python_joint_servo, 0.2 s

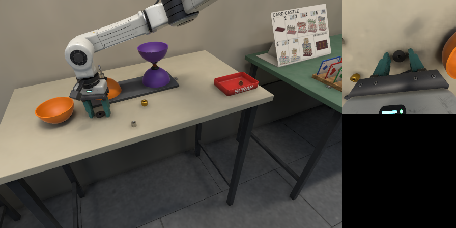R joints -4 64 -97 72 -113 77 -79, 682 378 15, 0 0 -100, 35 94 0, 50. Torso joints 548. Base. Camera 20 346 461, 74 -27 -61, -38 -93 -5
arm.servo_j([-0.076, 1.116, -1.684, 1.249, -1.978, 1.337, -1.386])
arm.gripper.move(0.050)
torso.move(0.548)
base.move(0.000, 0.000, 0.000)

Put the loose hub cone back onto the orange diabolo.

arm.servo_j([-0.075, 1.114, -1.684, 1.245, -1.978, 1.334, -1.387])
arm.gripper.move(0.010)
